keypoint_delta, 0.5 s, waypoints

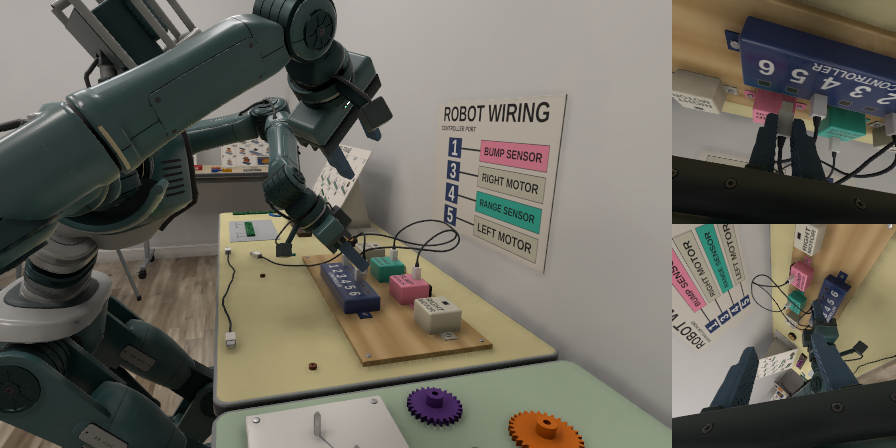R 31 40 578, 33 62 72, -55 74 -38, 56. L 48 268 786, 66 73 18, -27 1 96, 15. Base. Camera 359, 0 24 97, 100 -1 0

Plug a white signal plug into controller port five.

R500500500 L499505502504500483496500512 B500500500
